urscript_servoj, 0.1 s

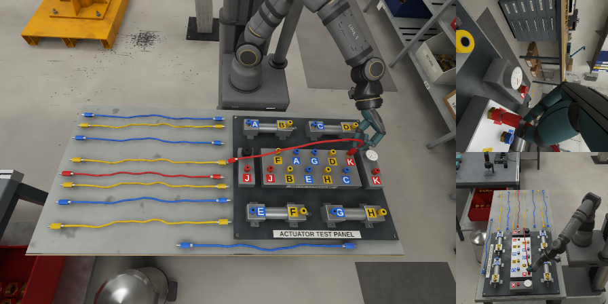R joints -77 14 -28 107 -58 27 27, 449 321 926, 56 -37 -74, 55 83 0, 0, tips 13 30 104, 13 48 106, 6 36 62. Torso joints 429. Base. Camera 755 -112 1482, -44 5 -89, 0 100 5
servoj([-1.3450, 0.2476, -0.4971, 1.8662, -1.0179, 0.4649, 0.4678])
rq_move(254)
set_thumb([0.013, 0.030, 0.104])
set_index([0.013, 0.048, 0.106])
set_middle([0.006, 0.036, 0.062])
set_torso([0.429])
set_base([0.000, 0.000, 0.0000])

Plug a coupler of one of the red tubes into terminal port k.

servoj([-1.3453, 0.2479, -0.4971, 1.8663, -1.0186, 0.4649, 0.4687])
rq_move(255)
set_thumb([0.013, 0.031, 0.104])
set_index([0.013, 0.046, 0.106])
set_middle([0.006, 0.037, 0.063])
set_base([0.000, 0.000, 0.0001])
